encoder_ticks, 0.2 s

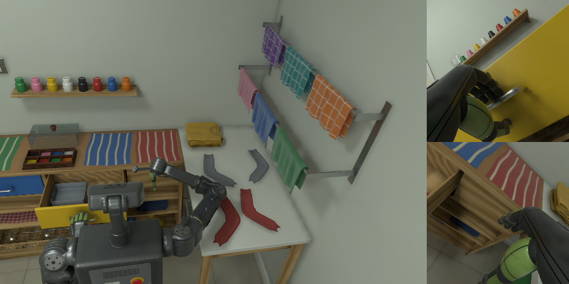R joints 79 40 -61 117 -124 100 -116, 484 -140 237, 0 0 -100, 100 0 0, 96, tips 15 -12 123, 21 106 124, 4 106 125, -13 107 122, -28 104 102. L joints -28 -1 2 119 -16 11 16, 424 205 58, 90 -1 -43, -43 2 -90, 40, tips 15 -19 124, 21 -74 126, 4 -74 125, -12 -75 122, -28 -77 109. Torso joints 226. Base. Camera -673 -94 1383, 77 -22 -60, -20 -97 10
2950,2500,1356,3374,640,3190,731,96,15,-12,123,21,106,124,4,106,125,-13,107,122,-28,104,102,1733,2034,2068,3400,1861,2173,2230,40,15,-19,124,21,-74,126,4,-74,125,-12,-75,122,-28,-77,109,226,0,0,2048

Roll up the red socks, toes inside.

2950,2500,1356,3374,640,3190,731,96,15,-12,123,21,106,124,4,106,125,-13,107,122,-28,104,102,1694,2034,2070,3434,1863,2177,2230,40,15,-19,124,21,-74,126,4,-74,126,-12,-74,122,-27,-76,109,226,0,0,2048
